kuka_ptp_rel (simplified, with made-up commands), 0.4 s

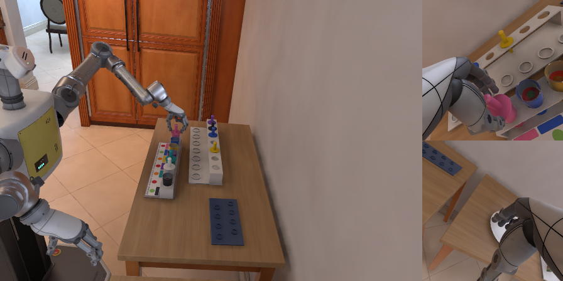R joints -15 89 38 130 -96 78 -143, 406 -387 226, 0 0 -100, 100 0 0, 104, tips 9 -10 133, 25 112 135, 7 113 135, -11 113 131. L joints 47 107 -69 126 56 -36 61, 536 495 118, 1 -2 -100, -100 -6 -1, 43, tips 14 -20 134, 26 -79 136, 7 -79 136, -11 -44 70. Torso joints 703. Base. Camera 728 -884 908, 0 86 -52, 99 6 10

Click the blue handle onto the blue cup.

L: GRIP(40.0)
L: SET_thumb({thumb_x -0.1, thumb_y -1.3, thumb_z 0.0})
